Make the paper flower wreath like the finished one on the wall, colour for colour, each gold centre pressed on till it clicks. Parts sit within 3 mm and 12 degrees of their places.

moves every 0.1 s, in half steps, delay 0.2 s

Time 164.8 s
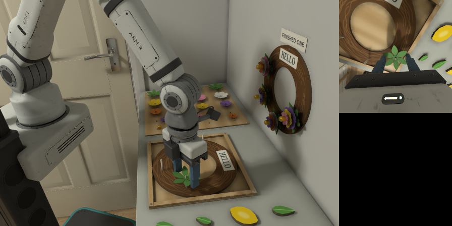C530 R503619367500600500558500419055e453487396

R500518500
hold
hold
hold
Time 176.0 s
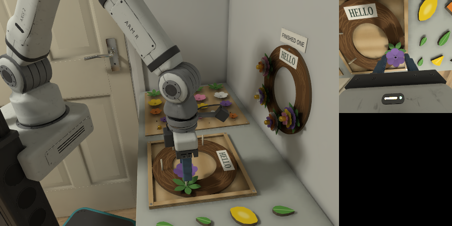C530 R503612367500600500509500400050e449483398

R500540500
R500534500
R500522500
R500510500
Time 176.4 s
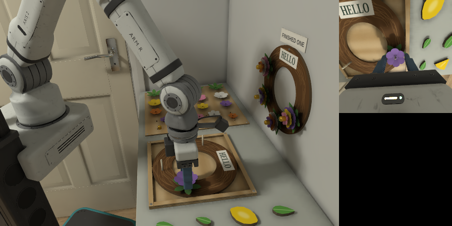C530 R503619367500600500509500400050e453487396

hold
hold
hold
R500500500500500500510
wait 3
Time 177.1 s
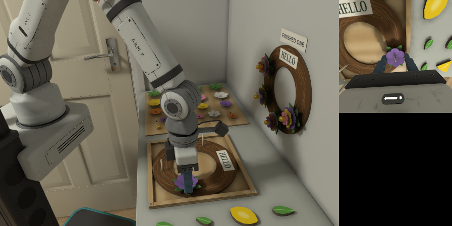C530 R503621367500600500509500400050e453488395

hold
hold
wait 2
R500476502
R501454506
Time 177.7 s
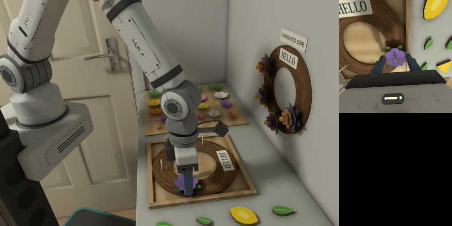C530 R503621367500600500509500400060e453488395

R507450537
R515464572500498500490
R522480598500494500500
R523492608500492500500
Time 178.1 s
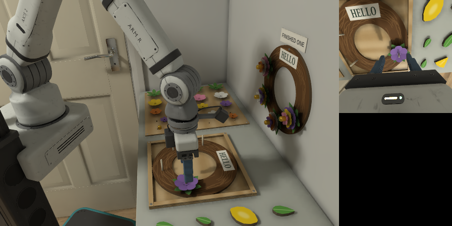C530 R504612375500600499510499400060e450482402

R523500610502490500500
R524500610502488500500
R524500610502488500500
R523500610500488500500
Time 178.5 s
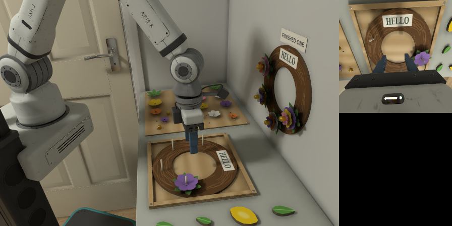C530 R510611397500600500517500401050e452481414

R523500610500488500500
R523500610502488500500
R523500610502488500500
R525500608502488498500
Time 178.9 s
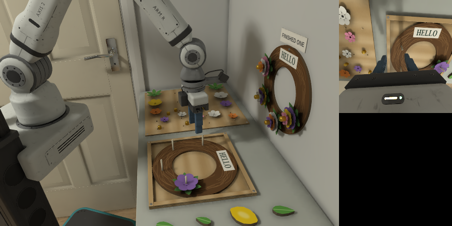C530 R514611421500600499525499403050e455481426

R523500610500488498500
R523500610500488500500
R523500610502488500500
R525504608502490500500
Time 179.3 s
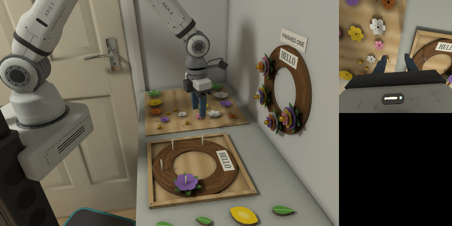C530 R519611444500600499534499406050e457483438

R521514603502490500500
R520526595500488500500
R516530568
R509530539502494500500
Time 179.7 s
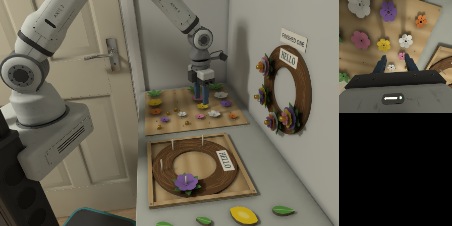C530 R524614466500600499541499409050e461489450

R504522519
R501516508
hold
R500502500
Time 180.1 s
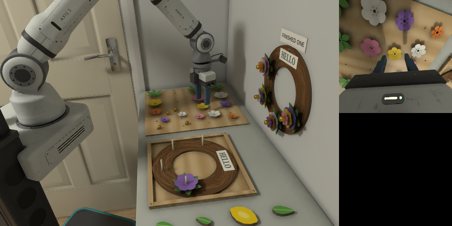C530 R526619472499600500544500410050e464493453

hold
R500500500
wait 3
R500510500500498500500
R498522500
R498522500
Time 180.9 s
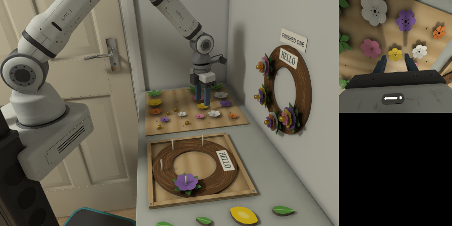C530 R526620472500600500544500410050e464494453

R500514500500500500497
R500510500500500500496
R500508500
R500504500500500498497
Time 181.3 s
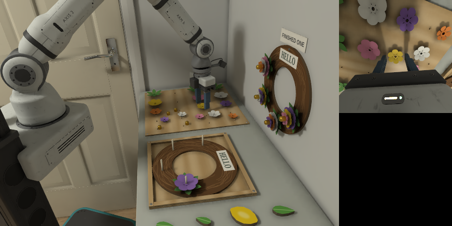C530 R526624472500600500544500410047e466496454

hold
R500500500500500500497
R500500500
hold
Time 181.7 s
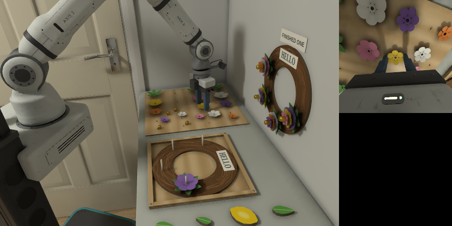C530 R526625472500600500544500410043e466496454

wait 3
R500500500500500500497
R500500500500500500496
R500500500500500500509
R500500500500500500497
R500500500500500500496
R500500500500500500509
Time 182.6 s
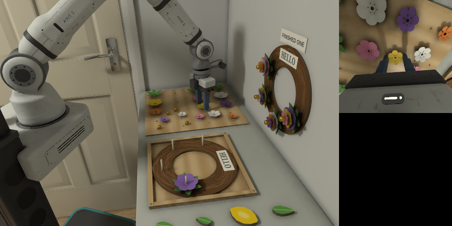C530 R526625472500600500544500410038e466496454

R500500500500500500509
R500500500500500500497
R500500500500500500509
hold
R500500500500500500509
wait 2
R500486500
R498468498
R498444488500498500500
R493432473
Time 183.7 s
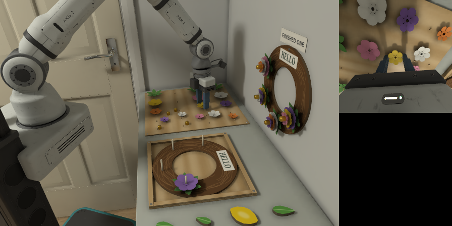C530 R526622472500600500545500410039e465494454

R489440442500496500500
R483460413
R479482395500496502500
R479496391498494502500
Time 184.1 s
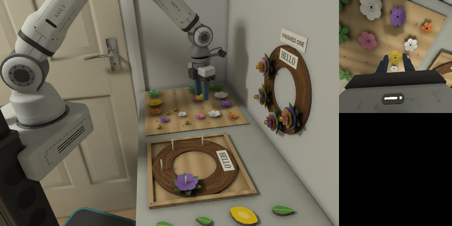C530 R523610461500600500547500412039e458486446

R479500391
R479500391498496500500
R477500390500496500500
R479500391500496500500
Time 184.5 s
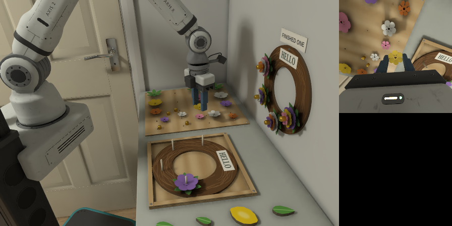C530 R519609437500600500550500413039e456482434

R479500391498496500500
R479498391498494500500
R477500390
R479500391498496500500
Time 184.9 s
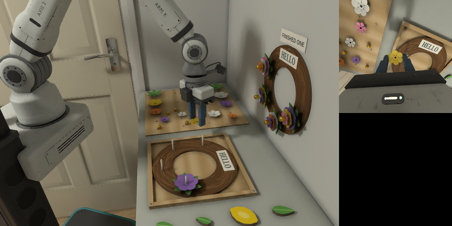C530 R514609414500600500553500415039e453480422

R479500391498496500500
R479500393500496500500
R479500393500496500500
R480500399498496502500
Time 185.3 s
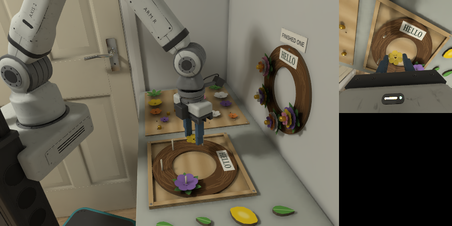C530 R509609391500600501555500417039e451480410

R483500423498496502500
R490500448
R494500469
R496500481
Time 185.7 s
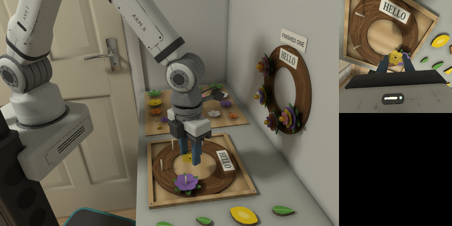C530 R506609374500600500557500418039e449482402

hold
R500498498
hold
hold
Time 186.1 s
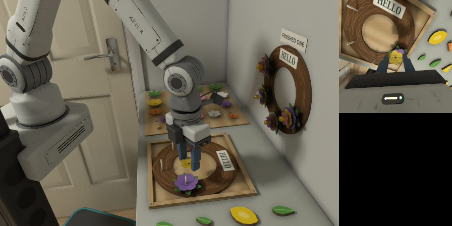C530 R505609372500600500557500418039e449482401

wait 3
R492506485
R483510472
R485512476
R492512487
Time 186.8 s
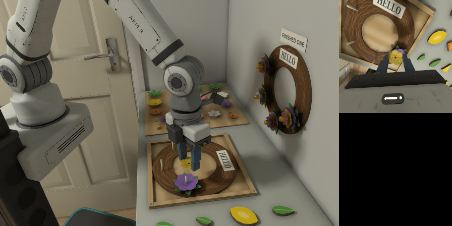C530 R504610370500600500557500418039e449483399

R497514496
R500518498
R500526500
R500532502
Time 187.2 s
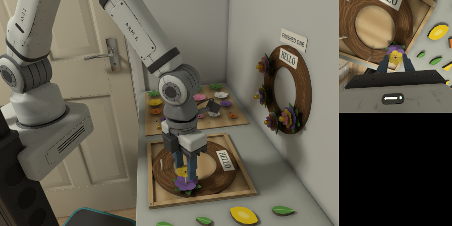C530 R502613367500600500557500418039e450484397

R500528500
R500518500
R500508500
hold
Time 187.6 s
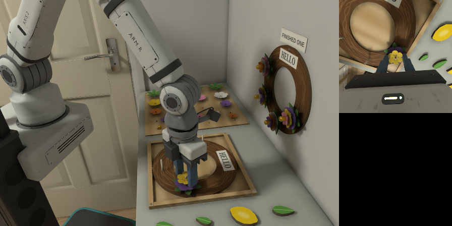C530 R502619367500600500557500418039e452487396

hold
R500498500500498500510
R500500500500498500509
R500500500
